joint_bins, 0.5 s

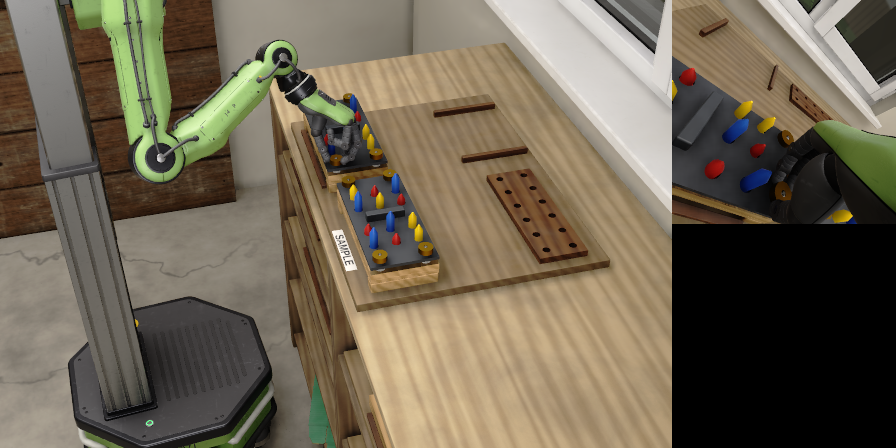R joints -11 29 133 -94 29, 383 -314 92, -8 -20 -98, 93 -35 0, 16, tips 14 31 124, 24 60 125, 6 63 125, -10 40 62. Torso joints 834. Base. Camera -39 -1755 1060, 22 77 -60, 95 -30 -4

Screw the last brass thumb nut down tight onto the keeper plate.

130 130 127 117 187 1 129 129 128 128 128 128 128 128 128 128 128 126 128 128 128 128
